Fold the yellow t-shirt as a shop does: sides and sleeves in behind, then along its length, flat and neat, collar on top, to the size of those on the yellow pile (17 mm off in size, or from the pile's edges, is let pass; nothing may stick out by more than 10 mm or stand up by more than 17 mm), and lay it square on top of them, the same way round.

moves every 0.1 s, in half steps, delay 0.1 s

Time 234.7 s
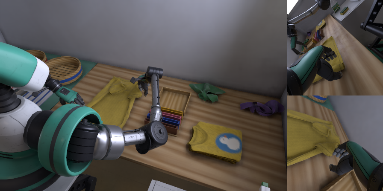C540 R496694487499600503461496592034t515522624i521571626m504571625r488572622l473574609e503662382 L405698455510599496409511539055t515489625i521418625m504418625r487417622l473415609e313673423

L500524500
L500520500
L500512500
hold
hold
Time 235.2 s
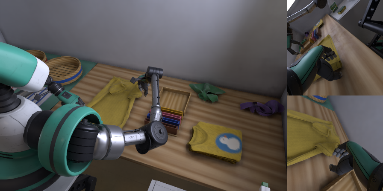C540 R496694487499600503461496592034t515522624i521571626m504571625r488572622l473574609e503662382 L405704455510599495409511541055t515489625i521418625m504418625r487417622l473415609e314674422

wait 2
L498502499
hold
L500502500
L502502501
L501504498
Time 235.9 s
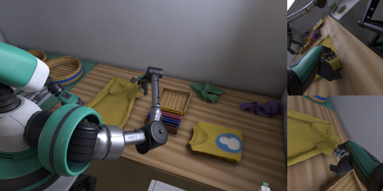C540 R496694487499600503461496592034t515522624i521571626m504571625r488572622l473574609e503662382 L405705455510599495409511541055t515489625i521418625m504418625r487417622l473415609e314674422

L501504498
hold
L500502500
L500502500
L500504500
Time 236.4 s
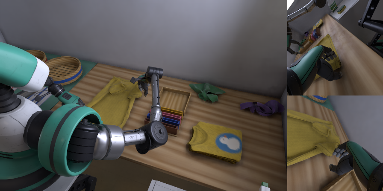C540 R496694487499600503461496592034t515522624i521571626m504571625r488572622l473574609e503662382 L405706455510599496409511541055t515489625i521418625m504418625r487417622l473415609e314674422

hold
L500504500
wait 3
L500502500t499500500
hold
hold
L497502501t499495500i500505500m500505500r500505500l500505500
L495502502
L494502503t500495500i500505500m500505500r500505500l500505500
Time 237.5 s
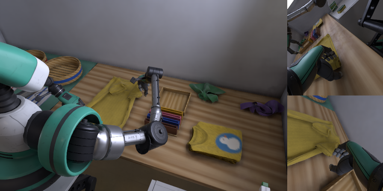C540 R496694487499600504461496592034t515522624i521571626m504571625r488572622l473574609e503662382 L405706455510599496409510541054t515488625i521419625m504419625r487418622l473416609e314674422

L494502503t500496500i500505500m500505500r500505500l500505500
L494500503t500496500i500505500m500505500r500505500l500505500
L492500502t500496500i500504500m500505500r500506500l500505500
L492500502t499496500i500504500m500505500r500506500l500505500
L494500503t500496500i500504500m500505500r500506500l500505500
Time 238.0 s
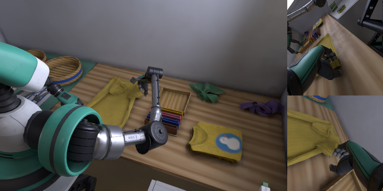C540 R496694487499600503461496592034t515522624i521571626m504571625r488572622l473574609e503662382 L403706455510599496409511541038t515481624i521428625m504428625r488427622l472425609e313674421

L495500502t500495500i500504500m500505500r500506500l500505500
L495500502t500495500i500504500m500505500r500506500l500505500
L494498503t500495500i500504500m500505500r500506500l500505500
L492498502t500495500i500504500m500505500r500506500l500505500
L492500502t500495500i501504500m500505500r500506500l500505500
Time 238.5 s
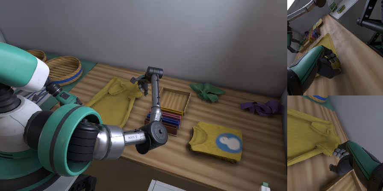C540 R496694487499600504461496592034t515522624i521571626m504571625r488572622l473574609e503662382 L402706456510599496409511541025t515474625i520434625m504435625r487436622l472433609e312673421

L494500503t500495500i501504500m500505500r500506500l500505500
L494498503t500495500i500505500m500505500r500506500l500505500
L494498503t500495500i500505500m500505500r500506499l500505500
L494498503t499495500i500505500m500505500r500506499l500505500
L494500503t499494500i500505500m500505500r500506500l501505500
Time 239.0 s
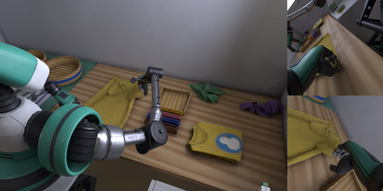C540 R496694487499600503461496592034t515522624i521571626m504571625r488572622l473574609e503662382 L400706457510599496409511541010t516467625i521441625m504443625r487446622l472441609e311673421

Lt500494500i500505500m500505500r500505500l501506500
L498500499t500494500i500505500m500506500l500506500
Lt500492499i500506499m500507499l500505500
Lt500491499i500507499
Lt500495498i500507498m500503498
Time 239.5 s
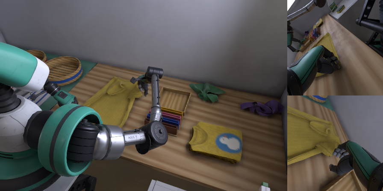C540 R496694487499600503461496592034t515522624i521571626m504571625r488572622l473574609e503662382 L399706457510599496409511541001t515464626i521446626m504448627r487453622l472450609e310672421

Lt501488496i499505498m501506497
Lt502474490i498512495m501510495
Lt504461483i497517492m501513494
Lt505458479i498520490m501514493
hold
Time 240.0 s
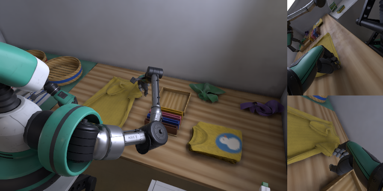C540 R496694487499600503461496592034t515522624i521571626m504571625r488572622l473574609e503662382 L399706457510599496409511541000t515462626i523448626m503449627r487453621l472451609e310672421

hold
hold
hold
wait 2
L501492498501500503500
L501484498
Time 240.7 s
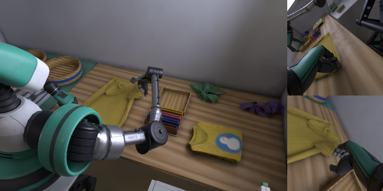C540 R496694487499600503461496592034t515522624i521571626m504571625r488572622l473574609e503662382 L399705457509599496409510540000t515460625i521447626m506450627r487453621l472451609e310672421

L504478497503500504500
L506476497503500504500
L509474496503500506500
L512474495502498508500
L517474491504498509500
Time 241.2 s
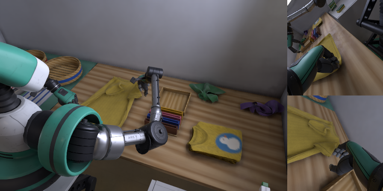C540 R496694487499600503461496592034t515522624i521571626m504571625r488572622l473574609e503662382 L401700457505600498409505540000t515460625i521447626m506450627r487453621l472451609e311671423

L522474489504498509500
L527478488506498510500
L531484485506498510500
L532494484504498509500
L531502485504498509500
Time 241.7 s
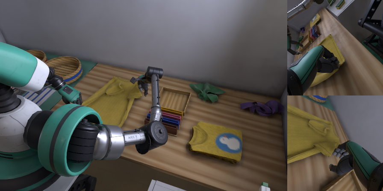C540 R496694487499600503461496592034t515522624i521571626m504571625r488572622l473574609e503662382 L407694454496600502408495539000t515460625i521447626m506450627r487453621l472451609e317671429

L531510485504498509500
L530516487504498509500
L525518489502500508500
L519518490503500506500
L517520491
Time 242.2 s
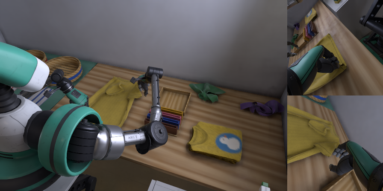C540 R496694487499600503461496592034t515522624i521571626m504571625r488572622l473574609e503662382 L415698451487599505408486537000t515460625i521447626m506450627r487453621l472451609e325673432

L515520494503500504500
L512520495
L509516496501500503500
L504510497
hold
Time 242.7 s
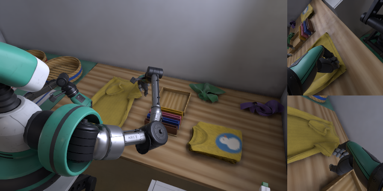C540 R496694487499600503461496592034t515522624i521571626m504571625r488572622l473574609e503662382 L418703449484599506409483537000t515460625i521447626m506450627r487453621l472451609e329675432

hold
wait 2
L501500498499500497500t504466483i499518492m499510494r500498501l499498500
L504502497t502485493i500504497m498497498r499489501l499492501
L504502497498500492500t501509499i501488500m499488499r499476502l499481501
L504500497495500488500t501518499i502485500m501484499r500483500l500479500
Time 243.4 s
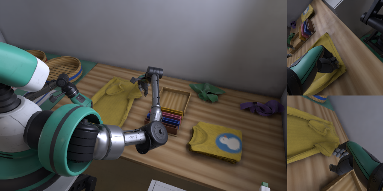C540 R496694487499600503461496592034t515522624i521571626m504571625r488572622l473574609e503662382 L418704449485599506409484537000t514459625i518445626m503448626r487449622l472448610e329675431

L504500497494500485500t500522500i501483499m501486498r501492499l501488499
L505502498493500484500t500513500i501491499m500489499r501495498l501493499
L505502498492500482500t500504500m500494500l501496499
L506500497492500482500m500498501r500496500
L506498497494500483500i500501501
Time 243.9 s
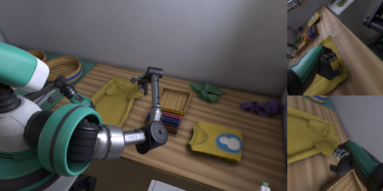C540 R496694487499600503461496592034t515522624i521571626m504571625r488572622l473574609e503662382 L420704448499600500407499538035t515479624i521428625m504429625r488430621l472427609e325676428

L509500496493500484500t500499500
L512500495494498485500
L518500492496500491500
L522498489498500495500
L525498489
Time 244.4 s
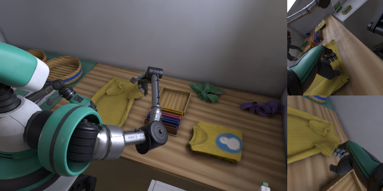C540 R496694487499600503461496592034t515522624i521571626m504571625r488572622l473574609e503662382 L423704447512599495408513537034t515478624i521429626m504429625r487428622l473426609e324678424

L525498489
L524496490
L518490492
L513484493
L506470497
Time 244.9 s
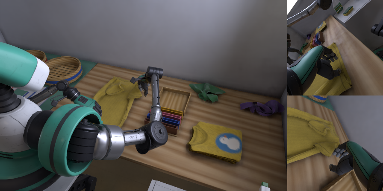C540 R496694487499600503461496592034t515522624i521571626m504571625r488572622l473574609e503662382 L430703444513599495408514537034t515478624i521429626m504429625r487428622l473426609e329680425

L498456503
L493446524500496500500
L492442543499492502500
L488448562501492503500
L486460575501492503500
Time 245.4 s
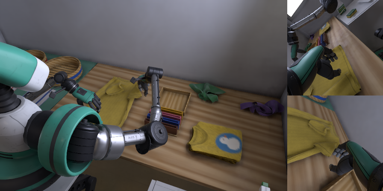C540 R496694487499600504461496592034t515522624i521571626m504571625r488572622l473574609e503662382 L429690450513599495407514533034t515478624i521429626m504429625r487428622l473426609e332675432

L478474580501490503500
L473484572499490502500
L482492545500494500500
hold
hold
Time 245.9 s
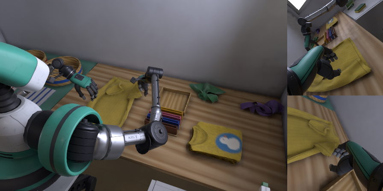C540 R496694487499600503461496592034t515522624i521571626m504571625r488572622l473574609e503662382 L424685466512599496405513527034t515478624i521429626m504429625r487428622l473426609e332672436

hold
hold
L504500514
L507502529500502500500
L511504538
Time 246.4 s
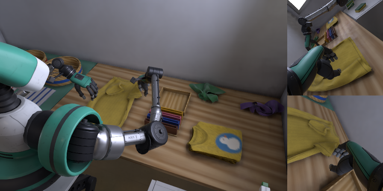C540 R496694487499600504461496592034t515522624i521571626m504571625r488572622l473574609e503662382 L424685468512599496405513527034t515478624i521429626m504429625r487428622l473426609e332671436

L513508542500504500500
L515512543
L515514543501504498500
L515518543
L513522542501502498500
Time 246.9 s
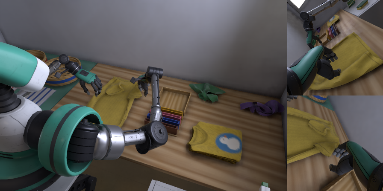C540 R496694487499600503461496592034t515522624i521571626m504571625r488572622l473574609e503662382 L428688479512599495406513530034t515478624i521429626m504429625r487428622l473426609e340669441

L512524536503504499500
L510526531
L509528525500502500500
L508528523500502500500
L506532517
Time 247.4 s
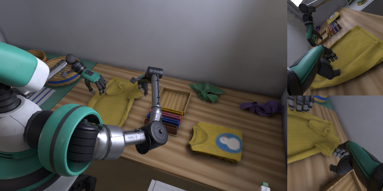C540 R496694487499600503461496592034t515522624i521571626m504571625r488572622l473574609e503662382 L431695488512599495407513533034t515478624i521429626m504429625r487428622l473426609e347666443

L505534512
L504532509
L503528506
L501516503
hold
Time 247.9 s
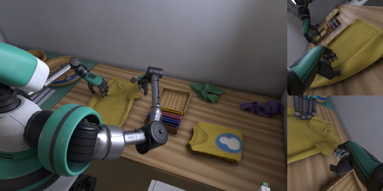C540 R496694487499600503461496592034t515522624i521571626m504571625r488572622l473574609e503662382 L432703491512599495407513534034t515478624i521429626m504429625r487428622l473426609e350667443

hold
L500500500
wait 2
L500502500
L500504500
L500504500
L501504498
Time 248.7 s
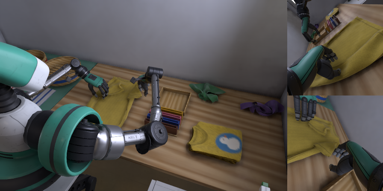C540 R496694487499600503461496592034t515522624i521571626m504571625r488572622l473574609e503662382 L432704491512599495407513534034t515478624i521429626m504429625r487428622l473426609e350667443

L501504498
L500504500
L500504500
hold
hold
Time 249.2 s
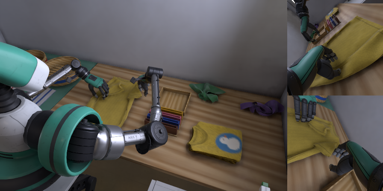C540 R496694487499600504461496592034t515522624i521571626m504571625r488572622l473574609e503662382 L432705491512599495407513534034t515478624i521429626m504429625r487428622l473426609e351667443

L500504500
Lt500500501
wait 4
L498504499t500494500i500507500m500505500r500505500l500505500
L496504500
L495504502t500493499i500507499m500505500r500505500l500505500
L495504502t500494499i500507499m500505500r500505500l500505500
